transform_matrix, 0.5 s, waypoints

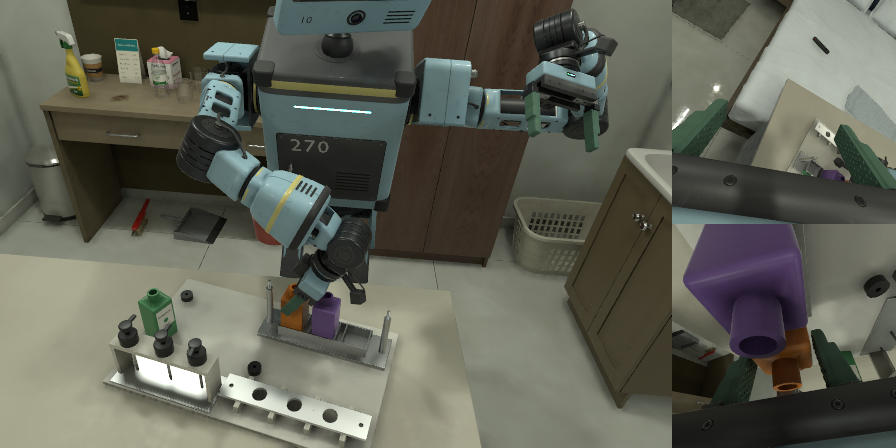R 445 -47 106, -14 -50 -86, 97 -25 -1, 55. L 385 405 481, 79 -1 -61, 18 -95 24, 110. Base. Camera 1150 35 807, -81 -1 -58, -5 100 6
right matrix: 0.204 0.969 -0.137 0.445 0.831 -0.246 -0.499 -0.047 -0.517 -0.012 -0.856 0.106; gripper: 0.055
left matrix: 0.585 0.180 0.791 0.385 0.303 -0.953 -0.008 0.405 0.753 0.244 -0.611 0.481; gripper: 0.110
base: 0.000 0.000 0.000

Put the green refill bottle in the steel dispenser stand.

right matrix: 0.405 0.911 -0.081 0.449 0.785 -0.391 -0.481 -0.074 -0.470 0.131 -0.873 0.178
left matrix: 0.584 0.180 0.791 0.384 0.303 -0.953 -0.007 0.405 0.753 0.244 -0.611 0.482
